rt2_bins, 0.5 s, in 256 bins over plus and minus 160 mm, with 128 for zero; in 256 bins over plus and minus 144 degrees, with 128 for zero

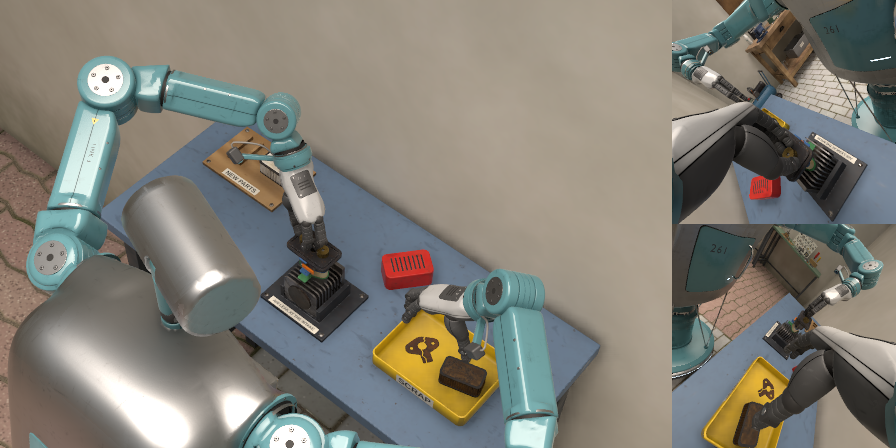R 438 -227 184, 0 1 -100, -1 100 1, 96, tips 15 -11 123, 21 104 124, 4 104 125. L 453 73 167, 0 0 -100, 31 95 0, 17, tips 15 -30 124, 21 -62 125, 4 -62 125. Base. Camera -411 -739 1680, 48 41 -78, 66 -75 1

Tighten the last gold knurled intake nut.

0 128 128 128 128 128 128 0 128 128 128 128 128 128 128 128 128 128 130 128 128 128 103 255 129 118 124 127 135 125 128 131 126 128 128 128
